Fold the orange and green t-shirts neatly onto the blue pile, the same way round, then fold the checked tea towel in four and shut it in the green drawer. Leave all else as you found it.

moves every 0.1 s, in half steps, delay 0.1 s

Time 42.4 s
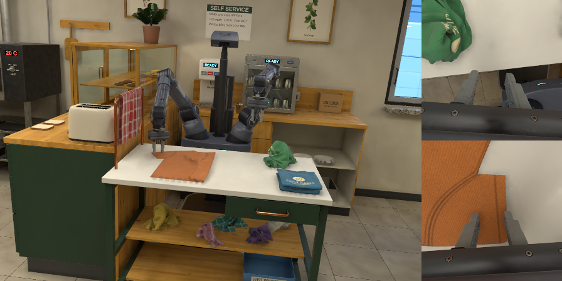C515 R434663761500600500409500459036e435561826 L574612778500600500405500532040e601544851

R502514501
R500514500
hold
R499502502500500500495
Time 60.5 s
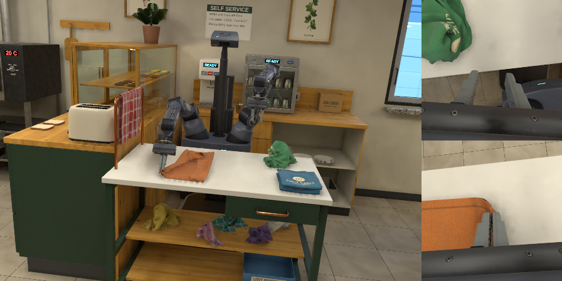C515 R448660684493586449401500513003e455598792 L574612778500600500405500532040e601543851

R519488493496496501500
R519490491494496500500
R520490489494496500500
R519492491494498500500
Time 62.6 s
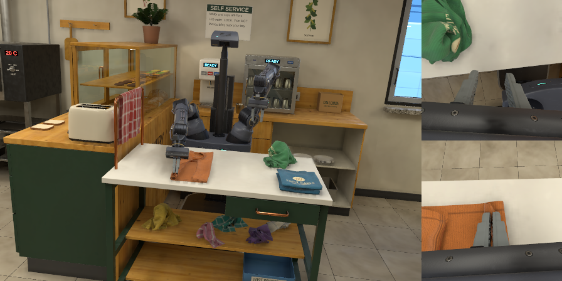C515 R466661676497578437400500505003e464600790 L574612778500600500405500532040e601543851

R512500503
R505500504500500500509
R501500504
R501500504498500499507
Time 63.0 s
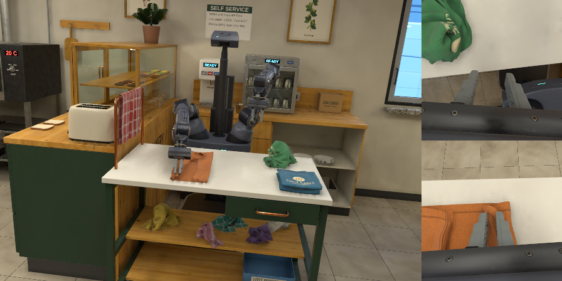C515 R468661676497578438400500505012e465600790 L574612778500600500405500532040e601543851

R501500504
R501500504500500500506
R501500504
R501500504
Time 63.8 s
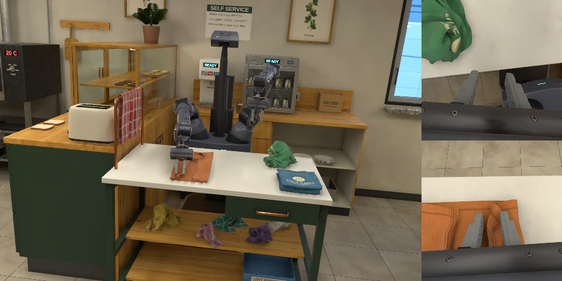C515 R471662677499577437400500503025e465598790 L574612778500600500405500532040e601543851

R524500503499496502500
R525500501498496499500
R525500501498494499500
R524496503
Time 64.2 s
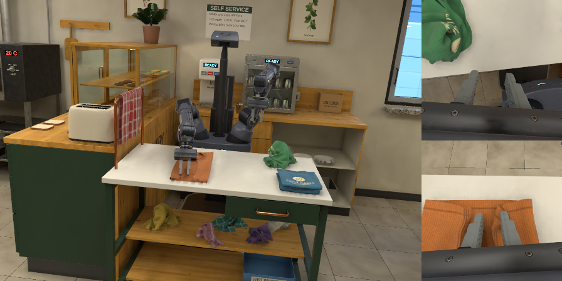C515 R478662676500577436400500499025e468599790 L574612778500600500405500532040e601543851

R515478513504500499500
R508458523511502499500
R503446526515504500500
R503448532515504500500
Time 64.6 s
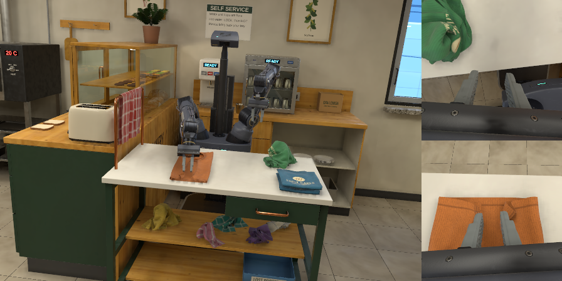C515 R480655680500581441400500500025e470594791 L574612778500600500405500532040e601543851

R499456560513504499500
R497458591513504499503e474400549
R495462605515504500500
R496464607515504498500
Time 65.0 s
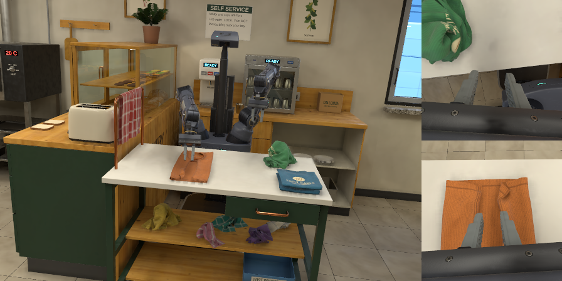C515 R480646697498586449400500503025e466576801 L574612778500600500405500532040e601544851

R497464605515504498500
R495464605515504500500
R495464605515504500500
R496464607515504498500
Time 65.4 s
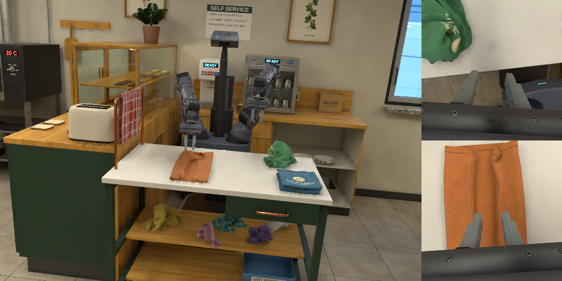C515 R480639716498590457400500506028e463563812 L574612778500600500405500532040e601544851

R497464603513504498500
R495466603515504500504
R497464605515504500500
R497464605515504498505
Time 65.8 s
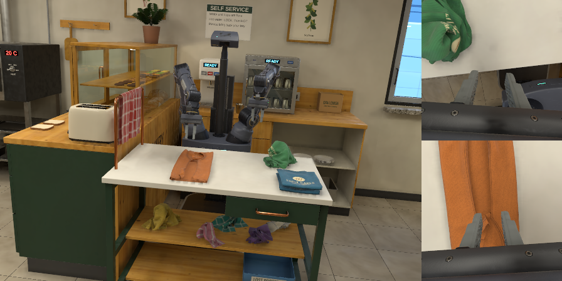C515 R479632739497594467400500509029e460551827 L574612778500600500405500532040e601543851

R495464603515504498500
R497464605515504500500
R497464605515504500500
R497464603515504498500
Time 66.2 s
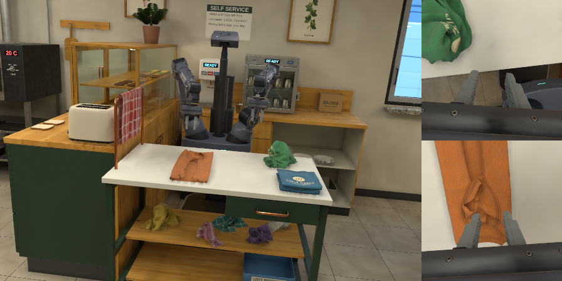C515 R479624761497597476401500512033e455544844 L574612778500600500405500532040e601543851

R497462605515504498503
R497466597513504499500
R499478562
R500492523504500499500
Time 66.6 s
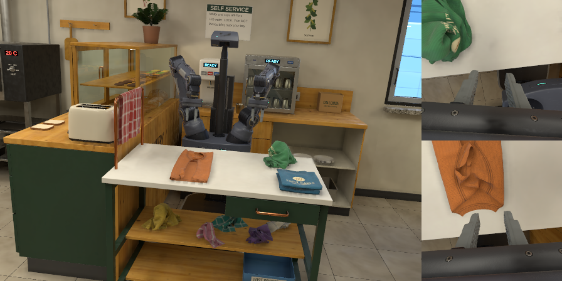C515 R478617782498599485401500515036e450542860 L574612778500600500405500532040e601543851

hold
hold
hold
hold
R501498502
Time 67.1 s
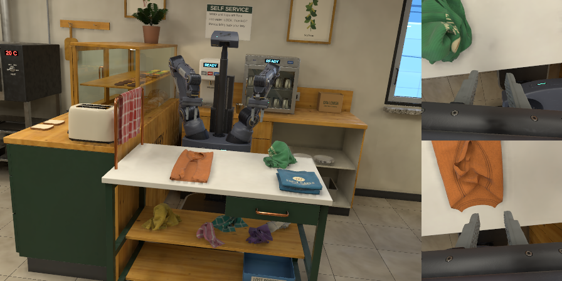C515 R478617783498599486401500515036e449542862 L574612778500600500405500532040e600543851

hold
R501498502
R501498502
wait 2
R500512494500488500500
R502526486500474500500
R501532482500466500500
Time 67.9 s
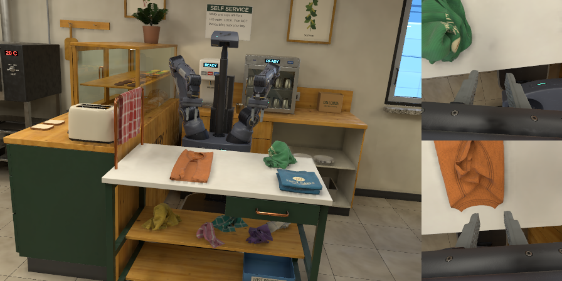C515 R479619781499599486400500506036e449542859 L574612778500600500405500532040e600543851

R501530482500466500500
R503530484498466499500
R503530484498468499497
R501530484500468500500
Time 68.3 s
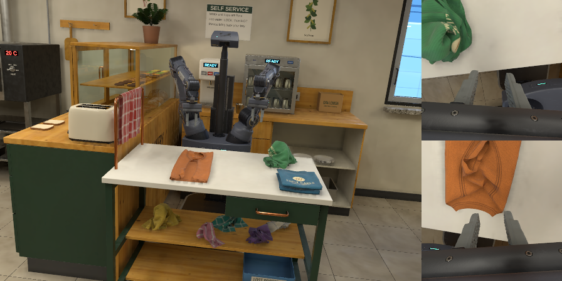C515 R479625778503599486401500483036e450543856 L574612778500600500405500532040e601543851

R501530482500466500500
R501530482500468500500
R501532484499468502500
R501530484498468499500
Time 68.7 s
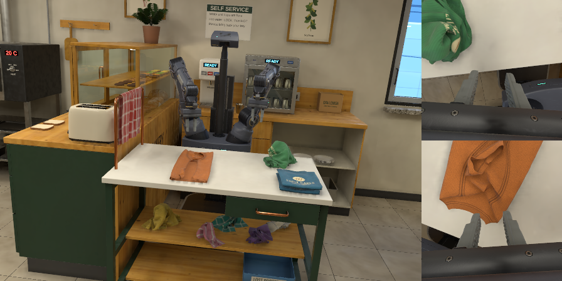C515 R479633773506599488409500459033e450544849 L574612778500600500405500532040e601543851

R503530482498466499500
R501530482500468500500
R501530482500468500500
R501530482500468500500
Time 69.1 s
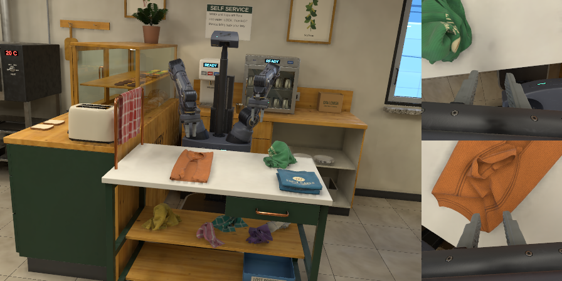C515 R480640769509599490422500438033e450546842 L574612778500600500405500532040e601543851

R501530484498468499500
R503530484498466499500
R503530484500466500500
R501532482500468500500
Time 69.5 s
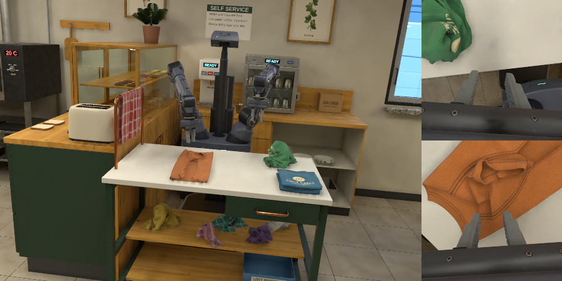C515 R480647765512599492443500418033e449551833 L574612778500600500405500532040e601543851

R501530482500470500500
R503530488500482500500
R506530495
R506530500
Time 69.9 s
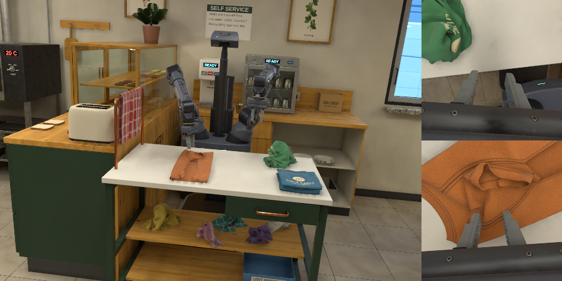C515 R481654762513599494455501411033e448554828 L574612778500600500405500532040e601543851

R507530498498500501500
R507530498
R509528496
R518516495
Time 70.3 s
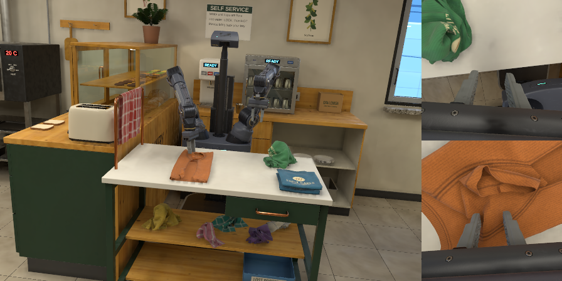C515 R482661761512599494455500411033e450556824 L574612778500600500405500532040e601543851

R527504491
R532498490
R532498490
R532498490
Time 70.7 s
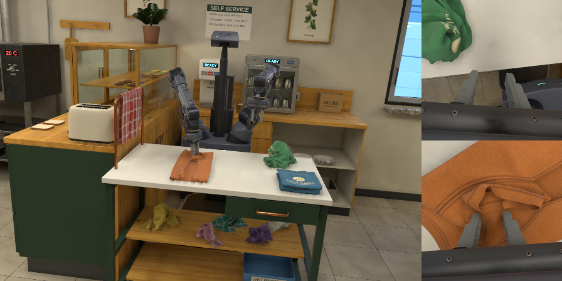C515 R488662758512599494455500411033e453558820 L574612778500600500405500532040e601543851

R534500489501500498497
R532500489
R532498489500500500500
R532498490500500500496
